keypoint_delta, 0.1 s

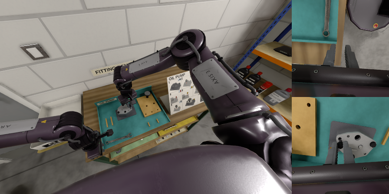R -112 576 368, 0 100 0, -80 0 -60, 11. L -238 591 100, 0 100 0, 37 0 -93, 20. Base. Camera 1489, 0 79 61, 100 0 0

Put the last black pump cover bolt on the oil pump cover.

R500500499491500494509500508 L500500500500500500500500500 B500500500
